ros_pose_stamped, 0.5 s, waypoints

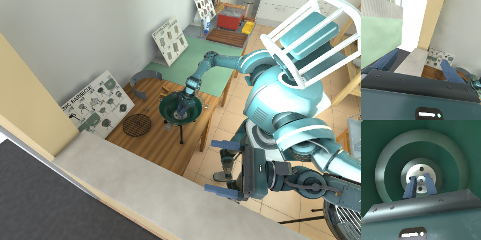R 443 -175 163, 32 13 -94, 51 -86 6, 23. L 394 320 530, 95 -30 -7, -30 -95 1, 110. Base. Camera 488 498 941, -4 -62 -78, -100 7 0
right_pose: {position: {x: 0.4427, y: -0.1748, z: 0.1627}, orientation: {x: -0.948, y: -0.264, z: -0.175, w: 0.019}}
right_gripper: {position: 0.0226}
left_pose: {position: {x: 0.3941, y: 0.3201, z: 0.5304}, orientation: {x: 0.724, y: -0.107, z: 0.673, w: 0.106}}
left_gripper: {position: 0.1100}
base: {forward: 0.0000, left: 0.0000, turn_left: 0.000}

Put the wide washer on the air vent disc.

right_pose: {position: {x: 0.4438, y: -0.1709, z: 0.1622}, orientation: {x: -0.948, y: -0.264, z: -0.174, w: 0.018}}
right_gripper: {position: 0.0000}
left_pose: {position: {x: 0.3941, y: 0.3198, z: 0.5302}, orientation: {x: 0.724, y: -0.107, z: 0.673, w: 0.106}}
base: {forward: 0.0000, left: -0.0001, turn_left: 0.000}
